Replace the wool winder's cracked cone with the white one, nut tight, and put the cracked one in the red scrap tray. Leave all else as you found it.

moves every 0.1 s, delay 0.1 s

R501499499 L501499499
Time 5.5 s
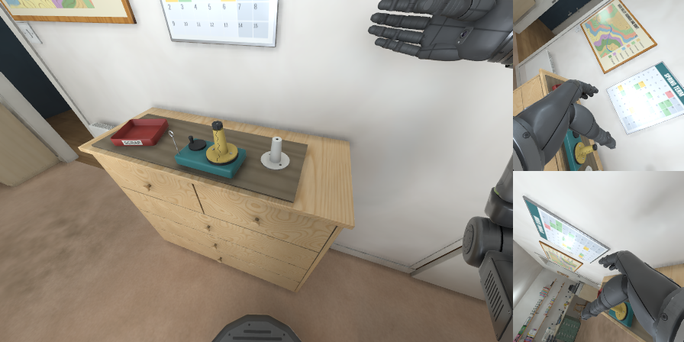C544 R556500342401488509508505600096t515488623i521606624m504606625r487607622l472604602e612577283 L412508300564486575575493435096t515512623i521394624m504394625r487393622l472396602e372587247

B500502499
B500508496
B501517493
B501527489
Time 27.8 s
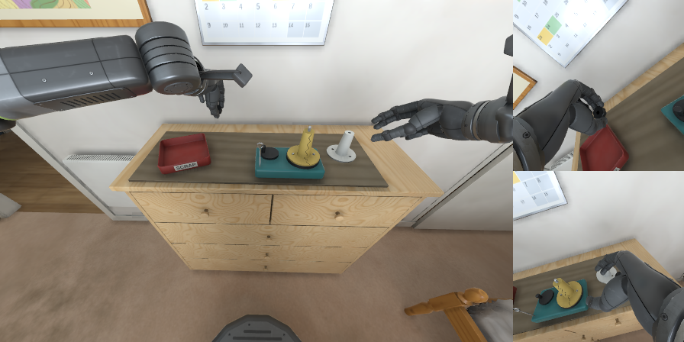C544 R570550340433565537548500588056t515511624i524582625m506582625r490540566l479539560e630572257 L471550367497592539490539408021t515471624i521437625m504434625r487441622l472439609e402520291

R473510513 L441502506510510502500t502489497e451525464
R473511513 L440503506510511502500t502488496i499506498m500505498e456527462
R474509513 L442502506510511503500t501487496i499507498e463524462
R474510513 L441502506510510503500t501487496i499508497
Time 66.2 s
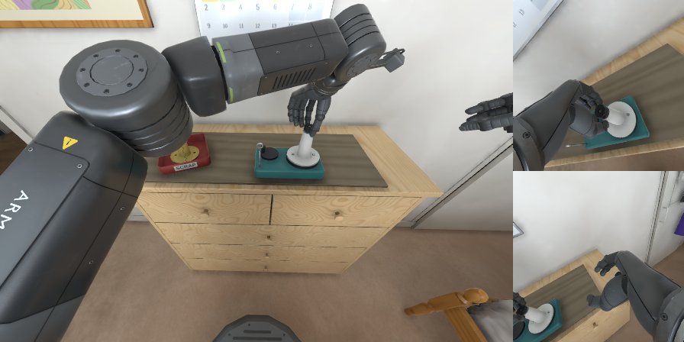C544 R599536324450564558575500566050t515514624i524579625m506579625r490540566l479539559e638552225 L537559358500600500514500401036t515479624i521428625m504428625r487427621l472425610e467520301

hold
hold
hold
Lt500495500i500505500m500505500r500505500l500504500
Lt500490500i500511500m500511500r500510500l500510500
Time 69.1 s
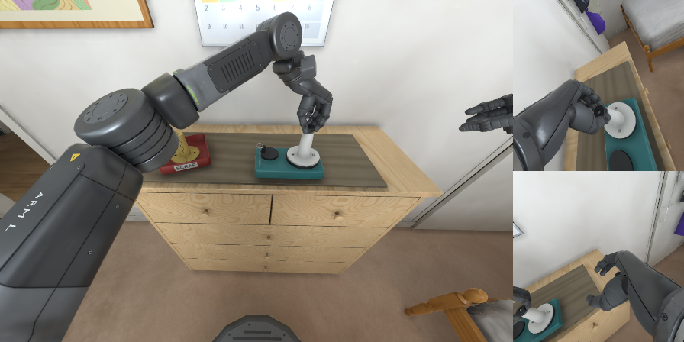C544 R599536324450564558575500566050t515514624i524579625m506579625r490540566l479539559e638552225 L537559359501600500403501475016t525468623i520435625m503439624r487441621l473439610e455533309

hold
hold
L499499499500500500500
hold
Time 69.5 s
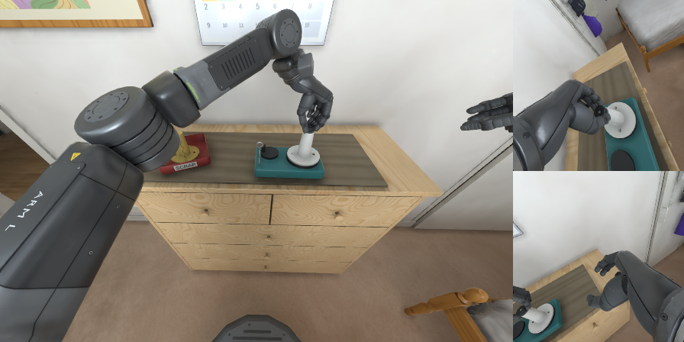C544 R599536324450564558575500566050t515514624i524579625m506579625r490540566l479539559e638552225 L537559358501600501402501478017t524468623i520435625m503438625r487441621l473439610e455532308

hold
hold
L499499499500500500500
hold
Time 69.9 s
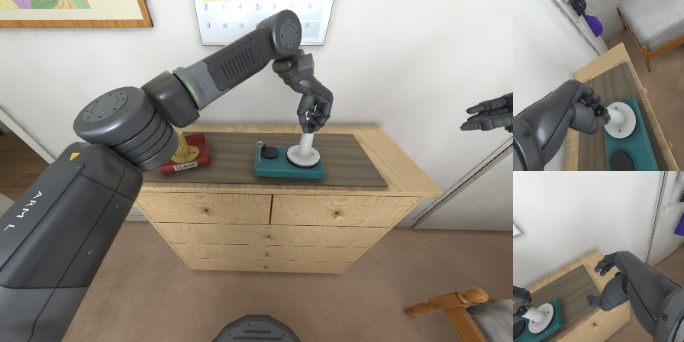C544 R599536324450564558575500566050t515514624i524579625m506579625r490540566l479539559e638552225 L537559358501600501403501477017t524468623i520435625m503438625r487441621l473439610e455532308

hold
hold
Lt490478491i500514495m501506497
L499498500499500501500t495493498i500505499m501502499
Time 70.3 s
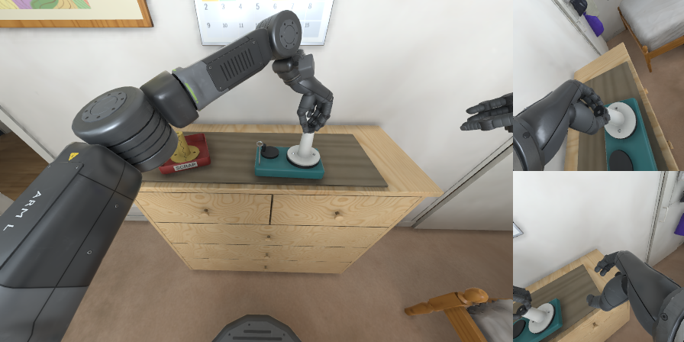C544 R599536324450564558575500566050t515514624i524579625m506579625r490540566l479539559e638552225 L537559358501600501403501477017t523468623i520435625m503438625r487441621l473439610e454532309

L499498499499498501500t500501500i500499500m500499500r500499500l500499500e504493498
L499498499499497501500t499501500i500499500m500499500r500498500l500498500e502490497
L498498498500497500500t499501500i500498500m500498500r500497500l500497500
L498497499500497500500t498502500i500498500m500498500r500497500l500497500
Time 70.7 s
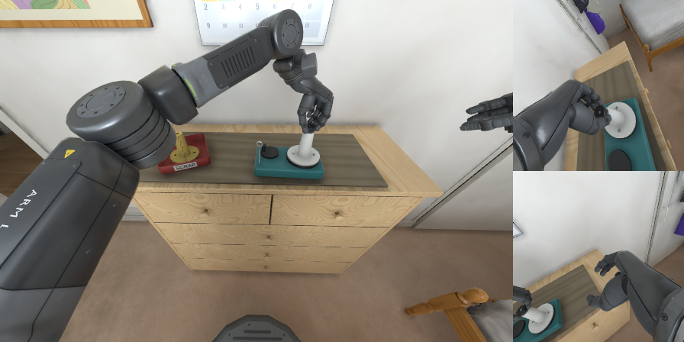C544 R599536324450564558575500566050t515514624i524579625m506579625r490540566l479539559e638552225 L537559358500600500404500474021t525471624i520433626m503436625r487440621l473437610e455530308

L498489499500497500500t497506500i500495500m500494500r500493500l500493500
L497480498500497500500t493513500i500490500m500488500r500489500l500486500
L492472495503497498500t493516500i500486500m500485500r500483500l499482500
L486469493506496495500t495517500i500484499m500483500r501485501l500481499
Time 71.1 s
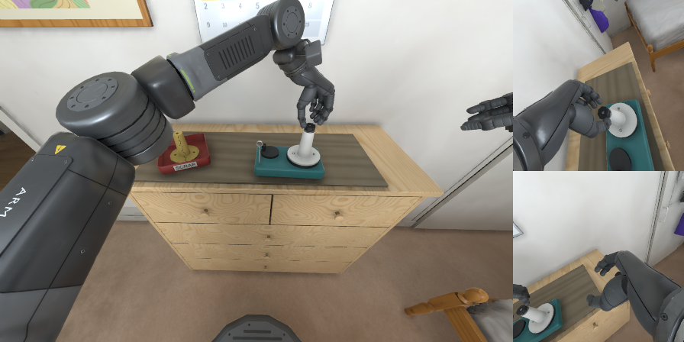C544 R599536324450564558575500566050t515514624i524579625m506579625r490540566l479539559e638552225 L537553358500600501405501470039t520480624i520425626m503426625r487430621l472425610e454528307

L477473491510496492500t497513501i500488500m501487500r500484500l500486498
L471481489512497489500
L468488487514498488500t499503500
L468491486514498488500m500499500r500498500l501500500
